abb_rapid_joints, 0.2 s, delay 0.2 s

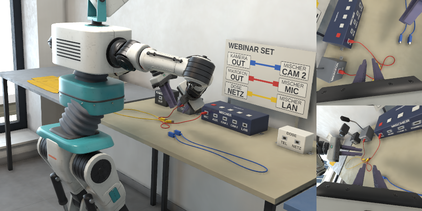R joints 40 90 -66 130 -75 20 21, 398 -196 130, 44 68 -59, 13 -69 -71, 27. L joints 50 13 -56 99 -135 88 -8, 494 -46 93, 29 -35 -89, -93 -32 -17, 21. Torso joints 355. Base. Camera -942 -1387 641, 68 68 -27, 72 -70 4
T_ROB_R: MoveAbsJ [39.5,89.8,-66.2,130.3,-74.6,19.7,21.2], vmax, fine, tool0;
T_ROB_R: g_MoveTo 26.7;
T_ROB_L: MoveAbsJ [50.1,12.7,-56.0,99.2,-135.1,87.9,-8.4], vmax, fine, tool0;
T_ROB_L: g_MoveTo 20.7;
Set_torso [355.0];
Set_base [0.0,0.0,0.0];

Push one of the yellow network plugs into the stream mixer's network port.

T_ROB_R: MoveAbsJ [39.6,89.8,-66.2,130.3,-74.7,19.9,21.3], vmax, fine, tool0;
T_ROB_L: MoveAbsJ [53.0,5.0,-55.8,88.7,-137.7,94.2,5.1], vmax, fine, tool0;
Set_base [0.2,0.0,0.0];
